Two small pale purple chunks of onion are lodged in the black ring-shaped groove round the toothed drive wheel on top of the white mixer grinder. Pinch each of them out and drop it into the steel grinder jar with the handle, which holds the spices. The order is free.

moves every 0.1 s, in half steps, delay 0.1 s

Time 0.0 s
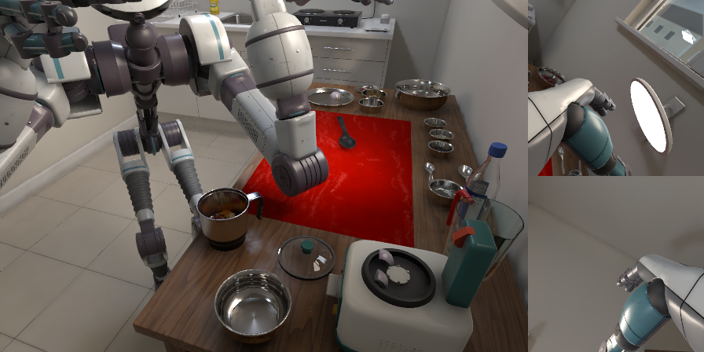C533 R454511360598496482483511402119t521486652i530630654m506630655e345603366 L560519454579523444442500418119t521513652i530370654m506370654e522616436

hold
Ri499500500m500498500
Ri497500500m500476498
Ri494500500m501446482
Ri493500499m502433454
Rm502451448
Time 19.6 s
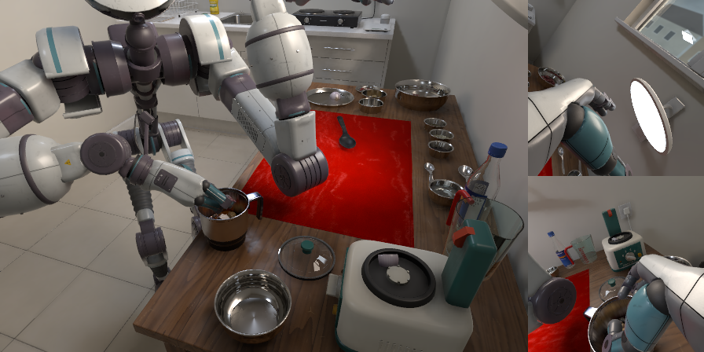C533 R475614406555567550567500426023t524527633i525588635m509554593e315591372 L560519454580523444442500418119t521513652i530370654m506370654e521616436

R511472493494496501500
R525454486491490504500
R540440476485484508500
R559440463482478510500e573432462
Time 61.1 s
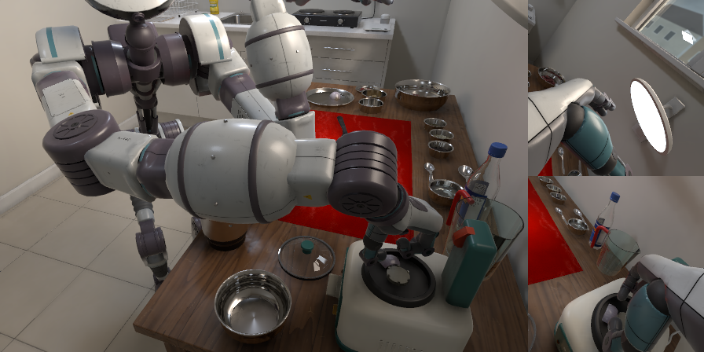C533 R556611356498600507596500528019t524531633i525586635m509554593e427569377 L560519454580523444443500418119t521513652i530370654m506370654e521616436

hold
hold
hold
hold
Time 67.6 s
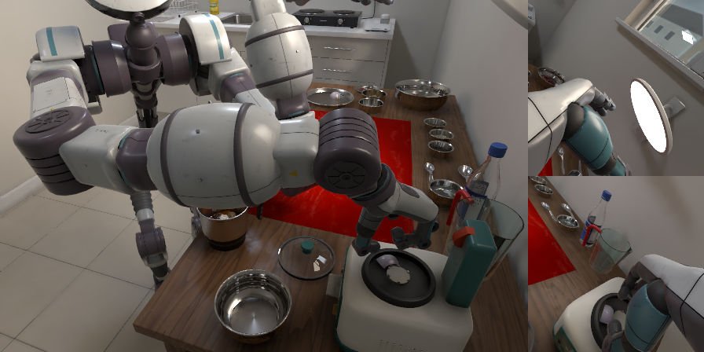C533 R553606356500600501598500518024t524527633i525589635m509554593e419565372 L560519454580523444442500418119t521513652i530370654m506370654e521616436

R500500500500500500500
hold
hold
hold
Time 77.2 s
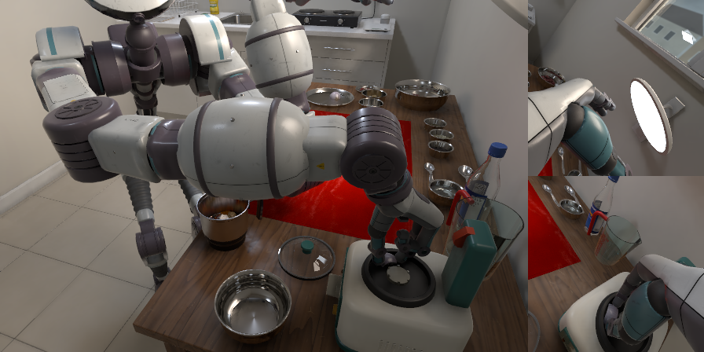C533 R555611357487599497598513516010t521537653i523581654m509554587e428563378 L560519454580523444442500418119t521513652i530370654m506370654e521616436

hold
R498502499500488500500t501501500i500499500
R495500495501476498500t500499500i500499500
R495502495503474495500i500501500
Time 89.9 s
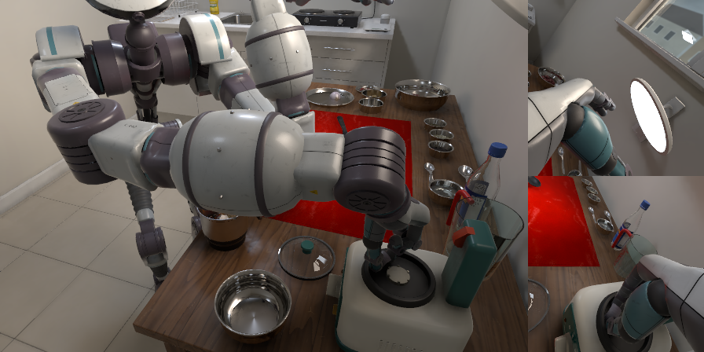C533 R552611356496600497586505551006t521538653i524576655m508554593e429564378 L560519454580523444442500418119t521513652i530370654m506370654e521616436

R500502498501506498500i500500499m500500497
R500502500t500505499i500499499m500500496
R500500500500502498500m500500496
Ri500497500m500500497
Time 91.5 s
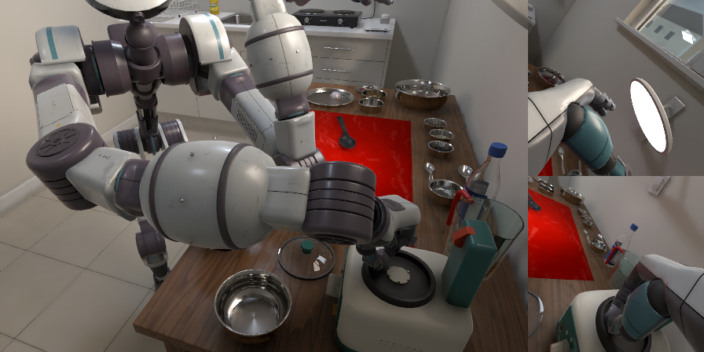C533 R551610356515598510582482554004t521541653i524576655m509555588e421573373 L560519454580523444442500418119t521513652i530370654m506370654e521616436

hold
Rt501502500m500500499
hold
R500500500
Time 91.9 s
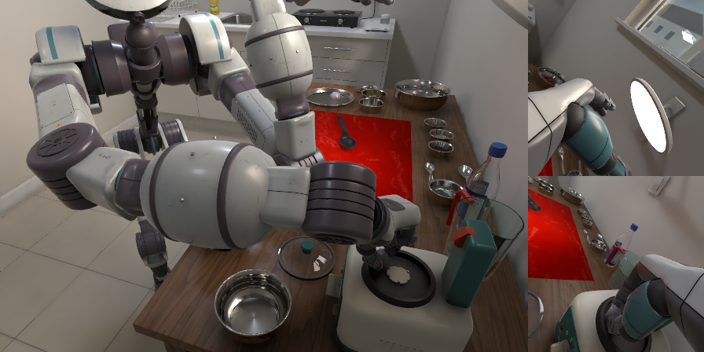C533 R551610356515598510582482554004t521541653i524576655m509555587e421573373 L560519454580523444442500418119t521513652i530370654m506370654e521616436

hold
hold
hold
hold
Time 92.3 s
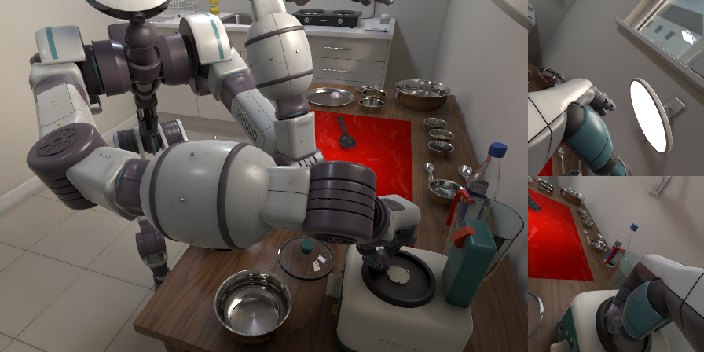C533 R551610356515598510582482554004t521541653i524576655m509555587e421573373 L560519454580523444442500418119t521513652i530370654m506370654e521616436

R502502501496498507500
R505504503489498515500e526466512
R507504504488498517500
R505504503487500515500e524462513
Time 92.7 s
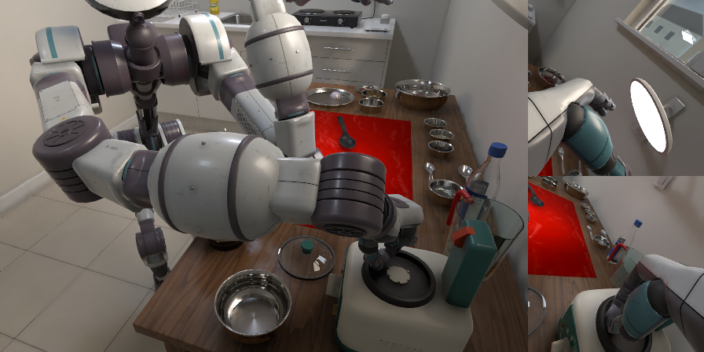C533 R552610356508599506583490555004t521541653i524576655m509555587e424571375 L560519454580523444443500418119t521513652i530370654m506370654e521616436

R502506501491502513500
R502506500494504508500e505476505
R502508500497504505500
hold
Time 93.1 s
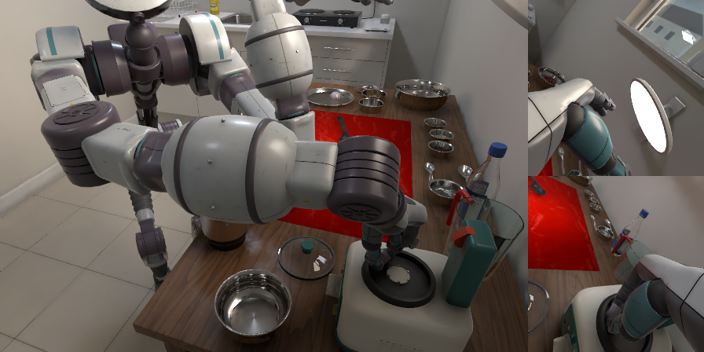C533 R552611356501600500584499554004t521541653i524576655m509555587e427564377 L560519454580523444443500418119t521513652i530370654m506370654e521616436

R500506500499500502500
R500504498498498500500
hold
hold
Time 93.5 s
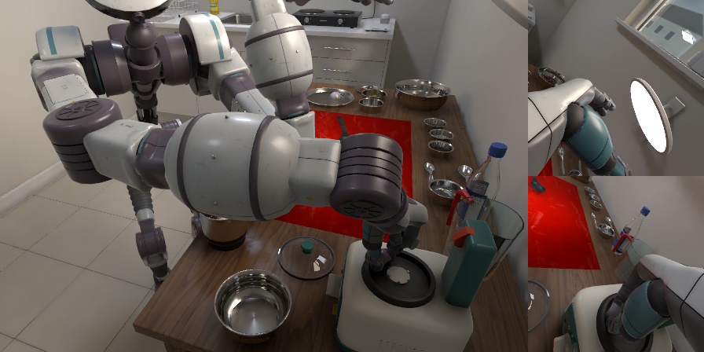C533 R552611356500600499584501554004t521541653i523577655m509555587e428563377 L560519454580523444443500418119t521513652i530370654m506370654e521616436

hold
hold
hold
hold
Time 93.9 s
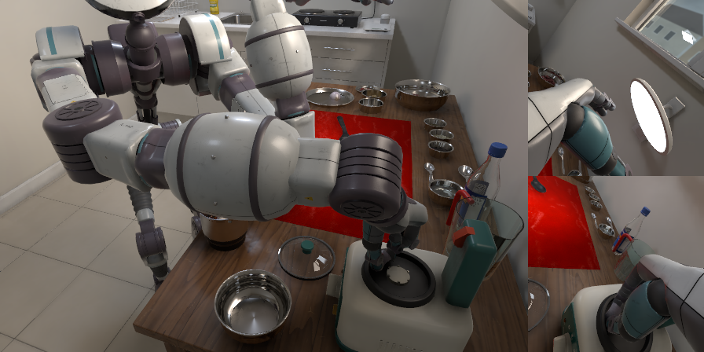C533 R552611356500600499584501554004t521541653i523577655m509555587e428563377 L560519454580523444443500418119t521513652i530370654m506370654e521616436

hold
hold
hold
hold
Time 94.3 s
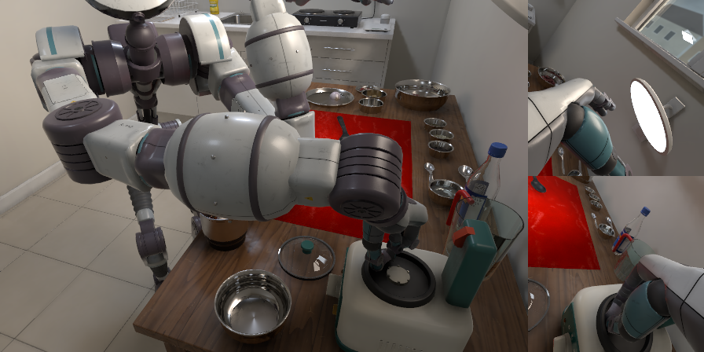C533 R552611356500600499584501554004t521541653i523577655m509555587e428563377 L560519454580523444443500418119t521513652i530370654m506370654e521616436

hold
hold
hold
hold
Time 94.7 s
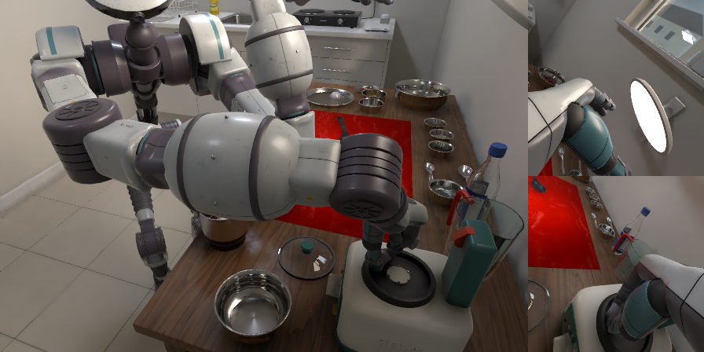C533 R552611356500600499584501554004t521541653i523577655m509555587e428563377 L560519454580523444442500418119t521513652i530370654m506370654e521616436

hold
hold
hold
hold
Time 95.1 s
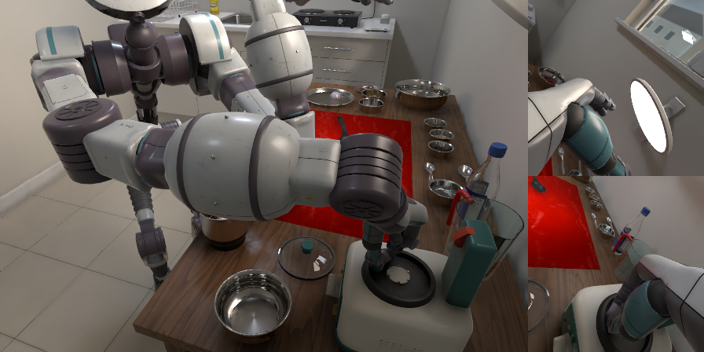C533 R552611356500600499584501554004t521541653i523577655m509555587e428563377 L560519454580523444443500418119t521513652i530370654m506370654e521616436

hold
hold
hold
hold
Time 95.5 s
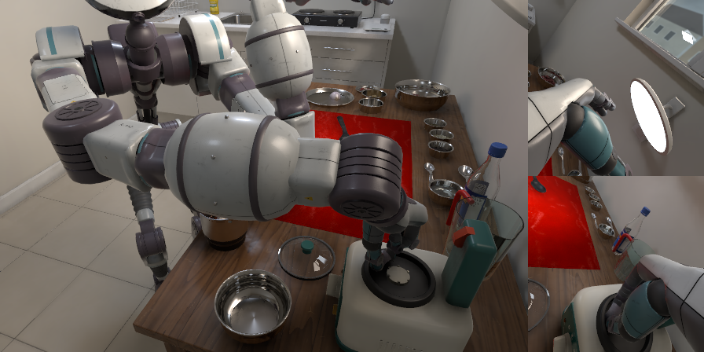C533 R552611356500600499584501554004t521541653i523577655m509555587e428563377 L560519454580523444443500418119t521513652i530370654m506370654e521616436

hold
hold
hold
hold
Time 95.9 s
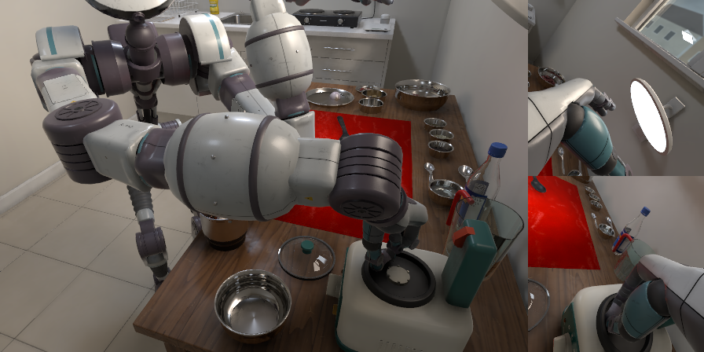C533 R552611356500600499584501554004t521541653i523577655m509555587e428563377 L560519454580523444442500418119t521513652i530370654m506370654e521616436

hold
hold
hold
hold
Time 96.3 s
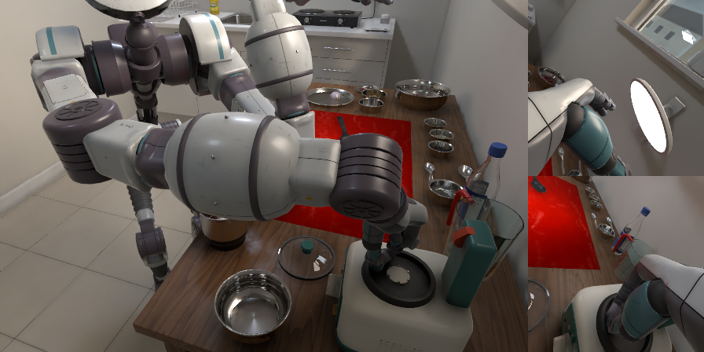C533 R552611356500600499584501554004t521541653i523577655m509555587e428563377 L560519454580523444442500418119t521513652i530370654m506370654e521616436

hold
hold
hold
hold
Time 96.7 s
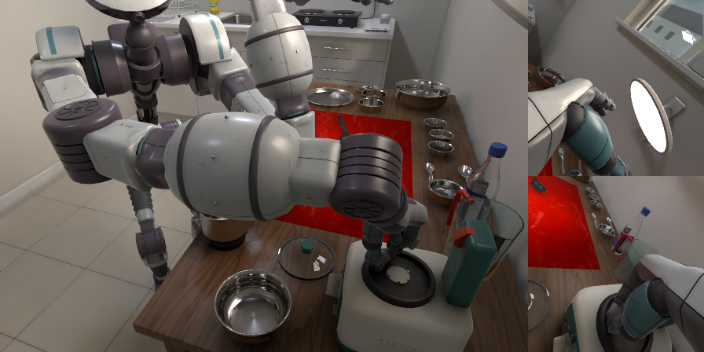C533 R552611356500600499584501554004t521541653i523577655m509555587e428563377 L560519454580523444443500418119t521513652i530370654m506370654e521616436

hold
hold
hold
hold
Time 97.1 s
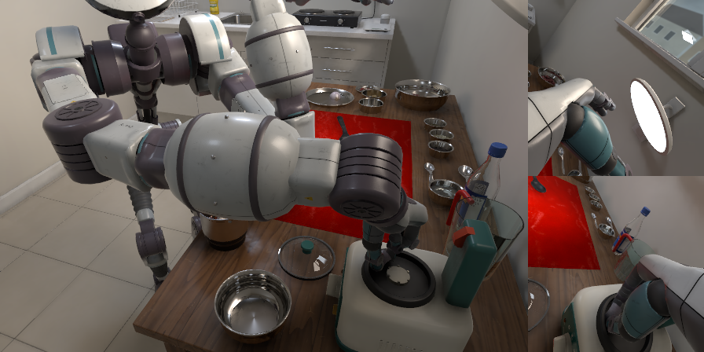C533 R552611356500600499584501554004t521541653i523577655m509555587e428563377 L560519454580523444443500418119t521513652i530370654m506370654e521616436

hold
hold
hold
hold
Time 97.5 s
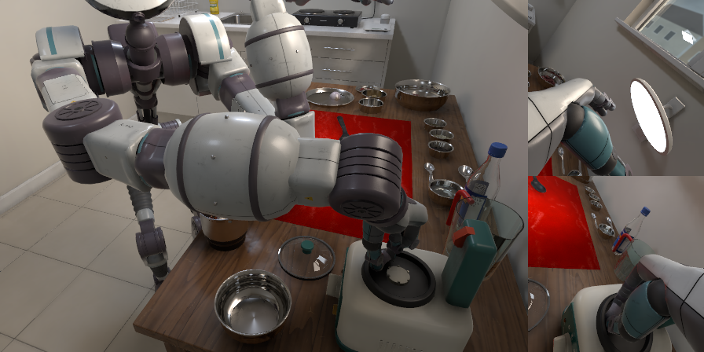C533 R552611356500600499584501554004t521541653i523577655m509555587e428563377 L560519454580523444442500418119t521513652i530370654m506370654e521616436

hold
hold
hold
hold
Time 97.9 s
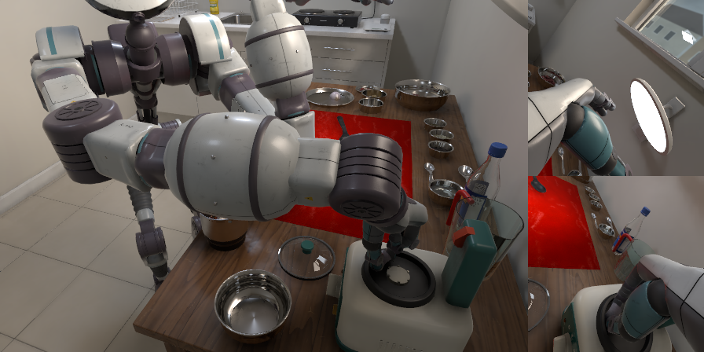C533 R552611356500600499584501554004t521541653i523577655m509555587e428563377 L560519454580523444442500418119t521513652i530370654m506370654e521616436

hold
hold
hold
hold
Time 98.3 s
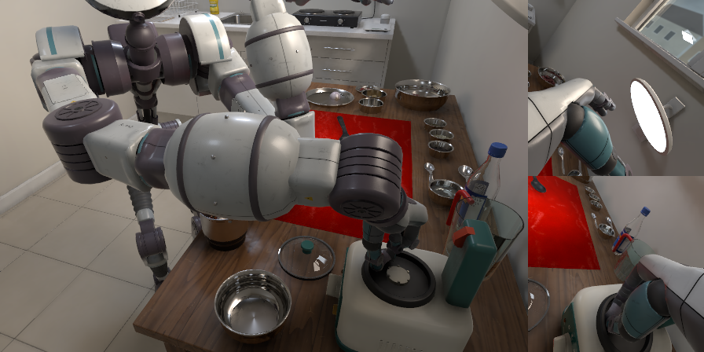C533 R552611356500600499584501554004t521541653i523577655m509555587e428563377 L560519454580523444442500418119t521513652i530370654m506370654e521616436

hold
hold
hold
hold
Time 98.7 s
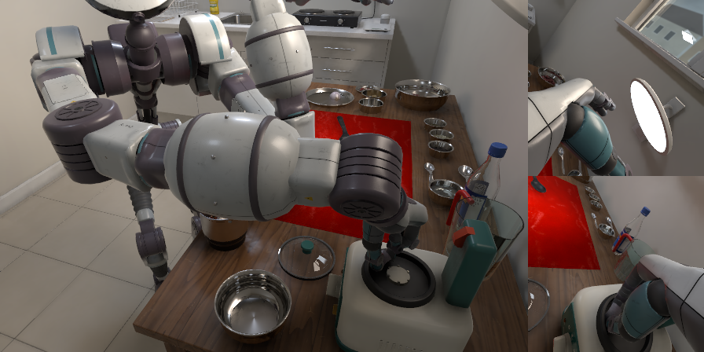C533 R552611356500600499584501554004t521541653i523577655m509555587e428563377 L560519454580523444443500418119t521513652i530370654m506370654e521616436

hold
hold
hold
hold
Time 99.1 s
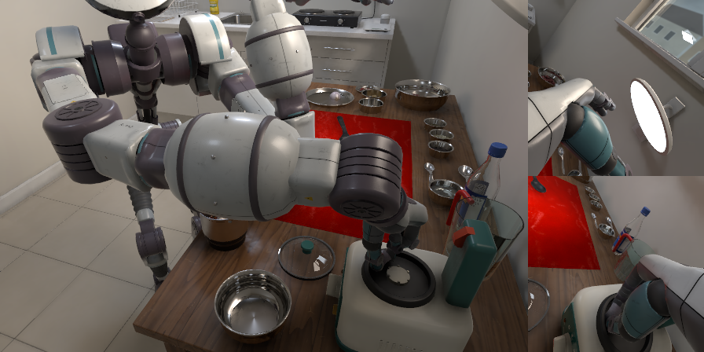C533 R552611356500600499584501554004t521541653i523577655m509555587e428563377 L560519454580523444443500418119t521513652i530370654m506370654e521616436

hold
hold
hold
hold
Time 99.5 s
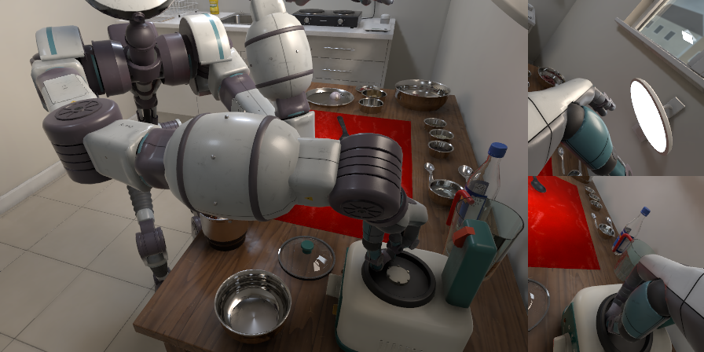C533 R552611356500600499584501554004t521541653i523577655m509555587e428563377 L560519454580523444443500418119t521513652i530370654m506370654e521616436

hold
hold
hold
hold
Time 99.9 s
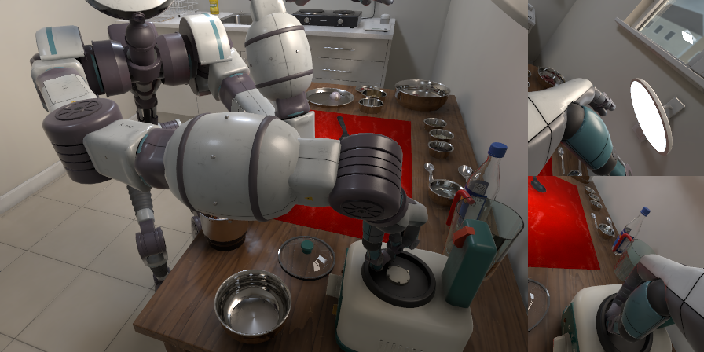C533 R552611356500600499584501554004t521541653i523577655m509555587e428563377 L560519454580523444442500418119t521513652i530370654m506370654e521616436

hold
hold
hold
hold
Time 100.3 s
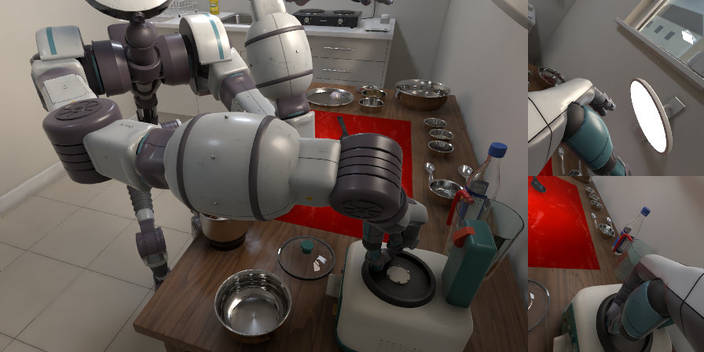C533 R552611356500600499584501554004t521541653i523577655m509555587e428563377 L560519454580523444442500418119t521513652i530370654m506370654e521616436

hold
hold
hold
hold
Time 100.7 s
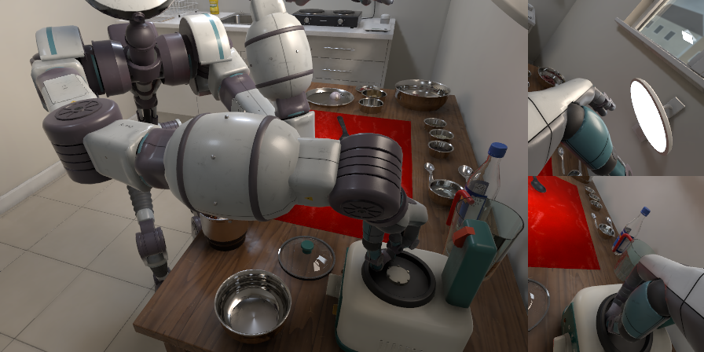C533 R552611356500600499584501554004t521541653i523577655m509555587e428563377 L560519454580523444443500418119t521513652i530370654m506370654e521616436

hold
hold
hold
hold
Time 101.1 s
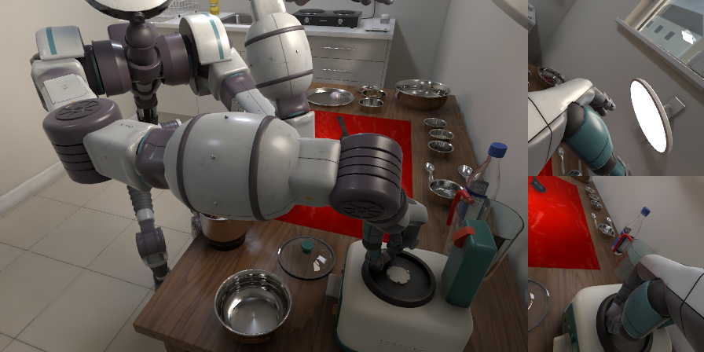C533 R552611356500600499584501554004t521541653i523577655m509555587e428563377 L560519454580523444443500418119t521513652i530370654m506370654e521616436

hold
hold
hold
hold
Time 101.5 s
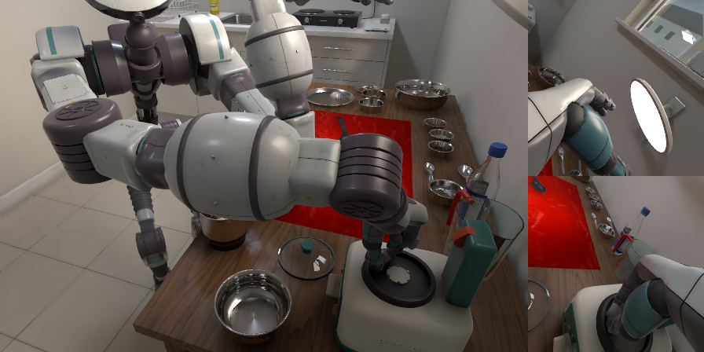C533 R552611356500600499584501554004t521541653i523577655m509555587e428563377 L560519454580523444443500418119t521513652i530370654m506370654e521616436

hold
hold
hold
hold
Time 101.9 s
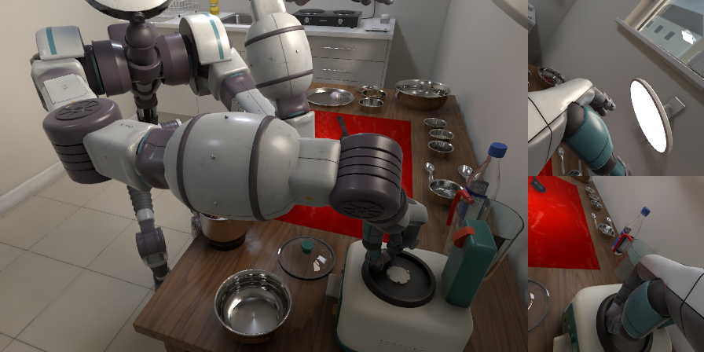C533 R552611356500600499584501554004t521541653i523577655m509555587e428563377 L560519454580523444443500418119t521513652i530370654m506370654e521616436

hold
hold
hold
hold
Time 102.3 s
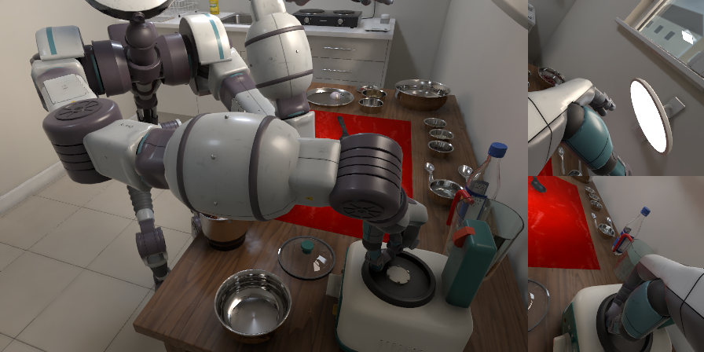C533 R552611356500600499584501554004t521541653i523577655m509555587e428563377 L560519454580523444442500418119t521513652i530370654m506370654e521616436

hold
R498502499503500497500
R498500499505500495500
R497498497506500492500
R498498499506498490500
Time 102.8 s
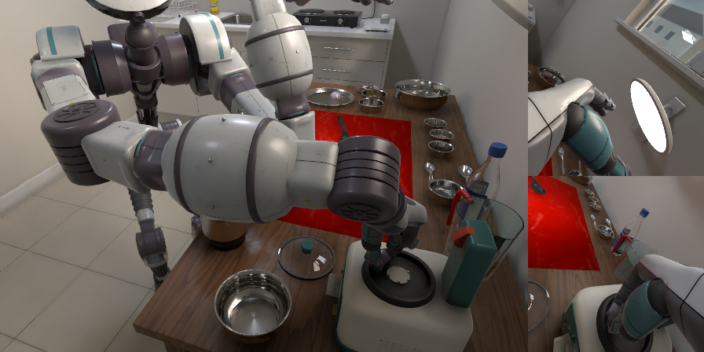C533 R552611356501600501584499554004t521541653i523577655m509555587e427564377 L560519454580523444442500418119t521513652i530370654m506370654e521616436

R498496499508498490500t500502500i501496499
R498496499508500490500
R500496498508500490500
R498498499506500490500
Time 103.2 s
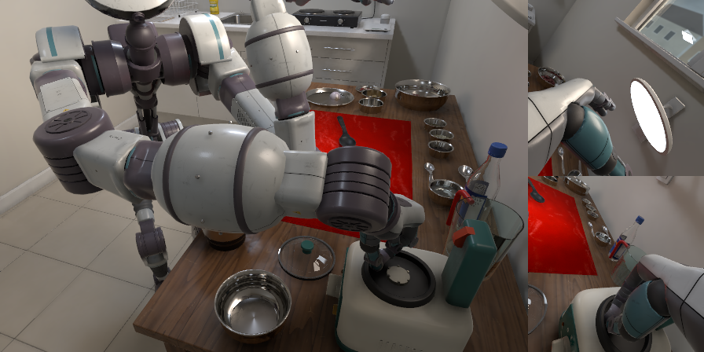C533 R552610356508600505583490555005t521540653i524575655m509555587e424567375 L560519454580523444442500418119t521513652i530370654m506370654e521616436

R498496499508500490500
R498496499508500490500
R498496499508500490500
R498496499506500492500
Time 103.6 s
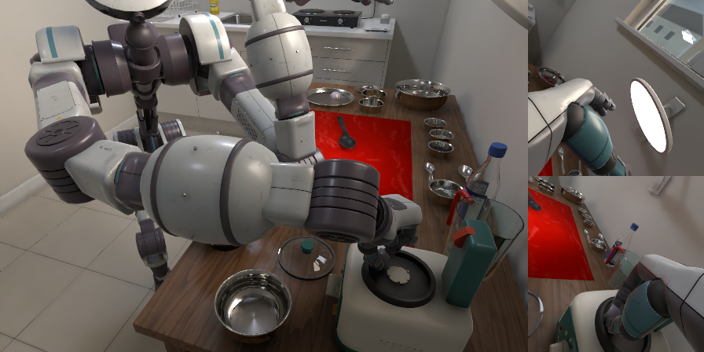C533 R552609356515598510582482554004t521540654i524575655m509555587e421571373 L560519454580523444442500418119t521513652i530370654m506370654e521616436

R498498499505500495500
hold
hold
hold
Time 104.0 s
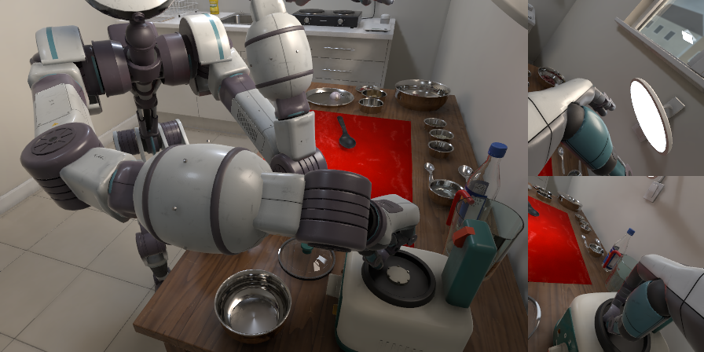C533 R551609356519597514581477553004t521540654i524575655m509555587e419573372 L560519454580523444442500418119t521513652i530370654m506370654e521616436

R502498501497500503500
R504496501495500505500
R505492503494500508500
R504492501494500510500e516470508
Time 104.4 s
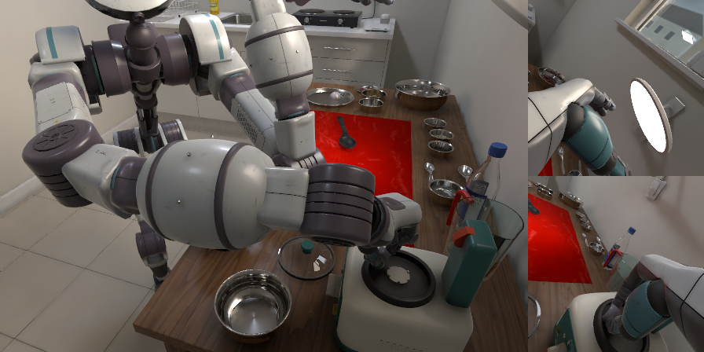C533 R552608356516598512582480554004t521540654i524575655m509555587e420572373 L560519454580523444443500418119t521513652i530370654m506370654e521616436

R505490503493500512500
R507488502491500513500
R507488504491500513500
R505488503491500513500t501503499
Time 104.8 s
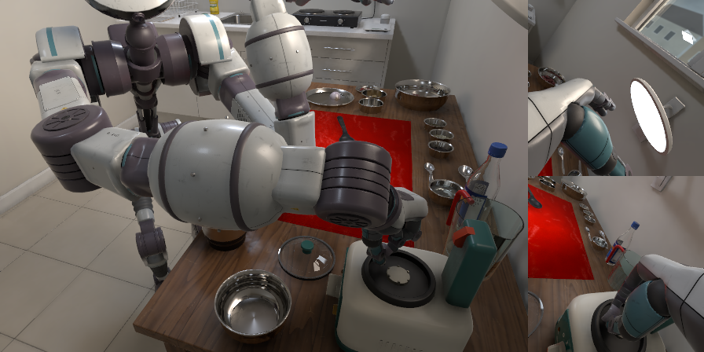C533 R553606356508599506583490555004t521540654i524575655m509555587e424566375 L560519454580523444443500418119t521513652i530370654m506370654e521616436

R502494501494500508500
hold
hold
hold
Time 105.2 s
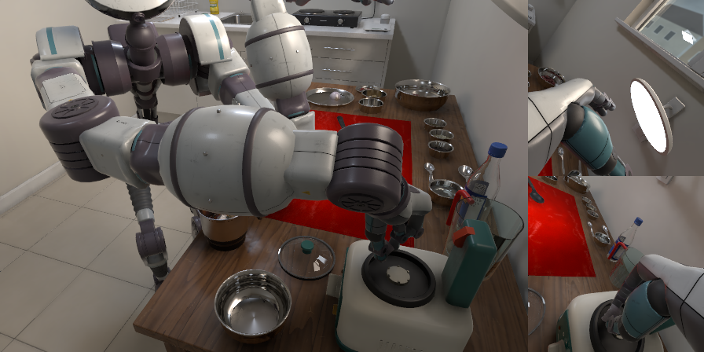C533 R553605356504600503583495555004t521540653i524575655m509555587e428562377 L560519454580523444443500418119t521513652i530370654m506370654e521616436

hold
hold
hold
hold
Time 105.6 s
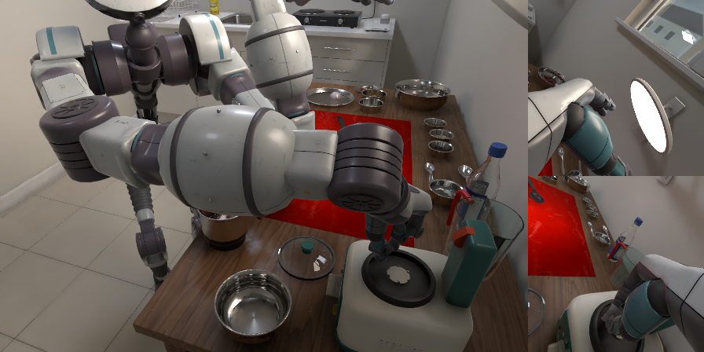C533 R553605356504600503583495555004t521540653i524575655m509555587e428562377 L560519454580523444443500418119t521513652i530370654m506370654e521616436

hold
hold
R500486500
R498470500502502500500
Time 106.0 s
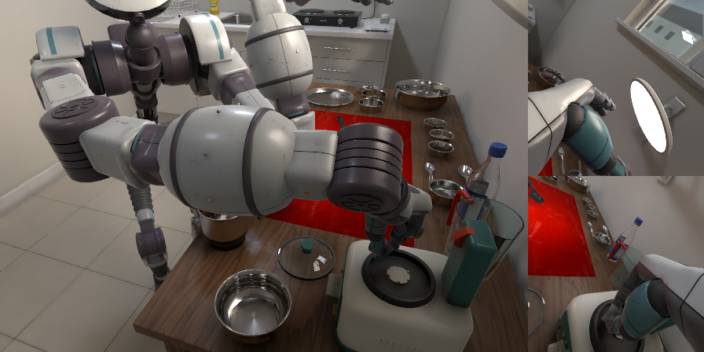C533 R553605356504600503583495555004t521540653i524575655m509555587e428562377 L560519454580523444443500418119t521513652i530370654m506370654e521616436

R487458507506506501500
R473458515510512500500
R458470520514520499500e424492456
R444482526518526500500e404498451
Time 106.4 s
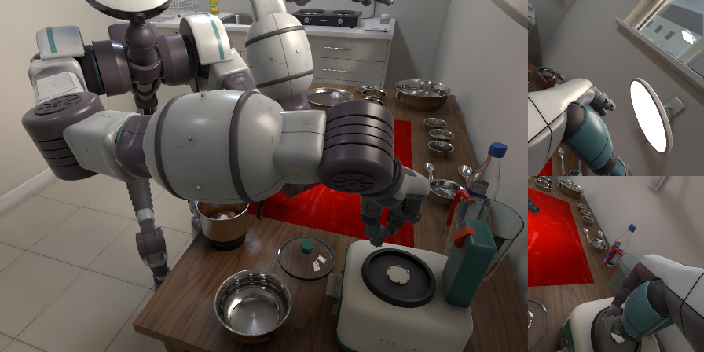C533 R550597359504600507587493550004t521540653i524575655m509555587e423560375 L560519454579523444442500418119t521513652i530370654m506370654e521616436

R438494531522528499500e394506451
R435498536524530498500
R431502537526532498500
R430502535527532500500
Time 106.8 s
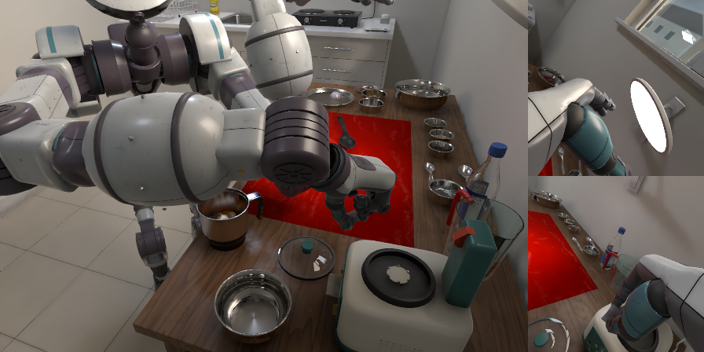C533 R537596366508598520595487529004t521540653i524575655m509555587e402560365 L560519454579523444442500418119t521513652i530370654m506370654e521617436

R430504535527532500500e389504475
R431506537527532500500
R431506537524532498500
R431506537524532498500
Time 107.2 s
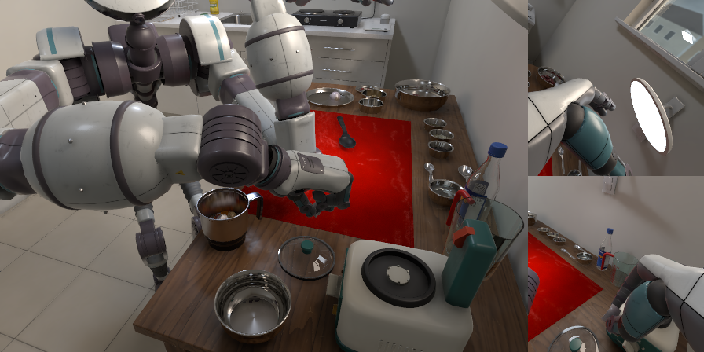C533 R523596374514593534599483504004t521540653i524575655m509555587e380561359 L560519454579523444442500418119t521513652i530370654m506370654e521616435

R431508537524532498500e399490497
R431508539525530500500e404480502
R431510539525530500500e405476506
R431514539525532500500e408476510
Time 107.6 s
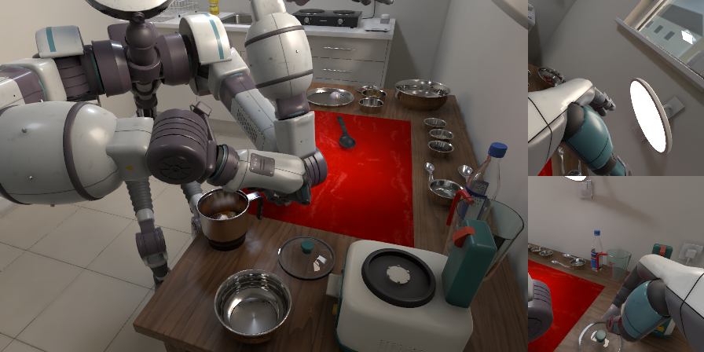C533 R509598382524586544596484478004t521540653i524575655m509555587e359558359 L560519454579523444442500418119t521513652i530370654m506370654e521616436

R433514537524532498500e411474513
R433514537525530500500e422466517
R433516539525530500500e424476518
R433520539525530500500e422490519
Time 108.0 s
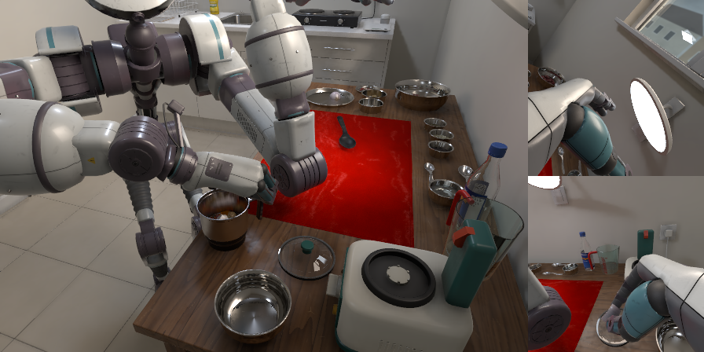C533 R497600389535579551590488457004t521540653i524575655m509555587e341552361 L560519454580523444442500418119t521513652i530370654m506370654e521616436

R431528539525532500500e422520519
R433534539523530501500e424542518
R437538538518522500500e430554519
R444544534513514501500e443554518
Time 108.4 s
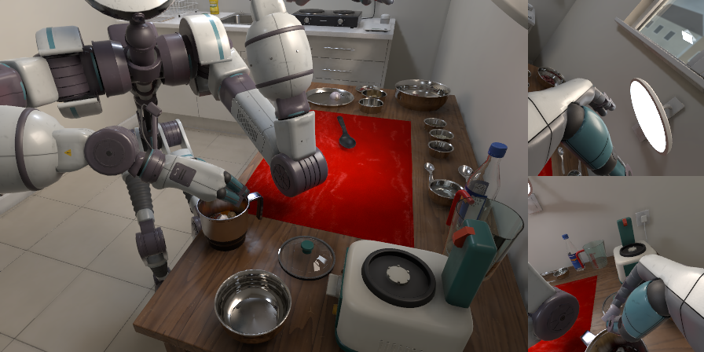C533 R482605398548569554576497436004t521540653i524575655m509555587e325555365 L560519454579523444442500418119t521513652i530370654m506370654e521616435

R457538527e456538515
R470528520502502501500e470524511
R484516510e483510506
Re494500501
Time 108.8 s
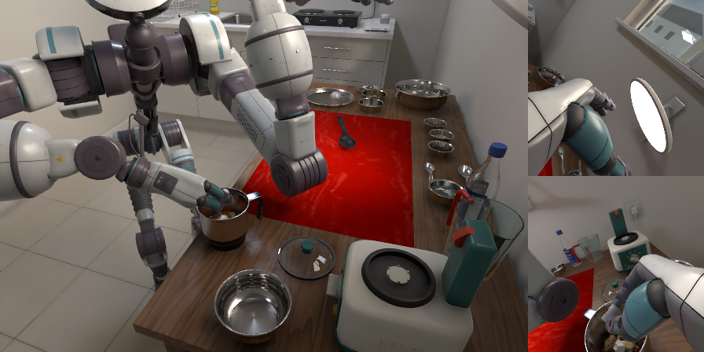C533 R474612403551567554573500432004t521540653i524575655m509555587e315564369 L560519454579523444442500418119t521513652i530370654m506370654e521616436

hold
hold
hold
hold
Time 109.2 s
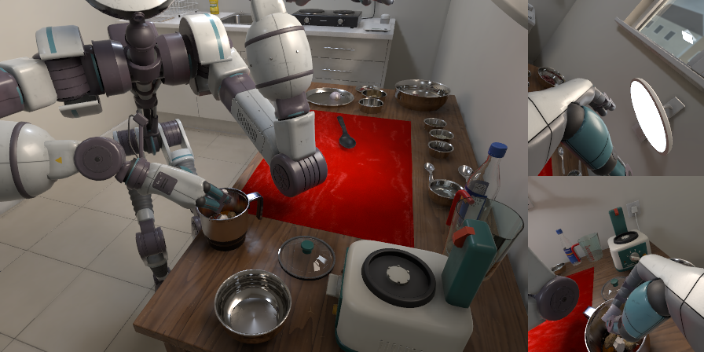C533 R474612404550567555573500432004t521540653i524575655m509555587e314564369 L560519454580523444442500418119t521513652i530370654m506370654e521616436

hold
hold
hold
hold
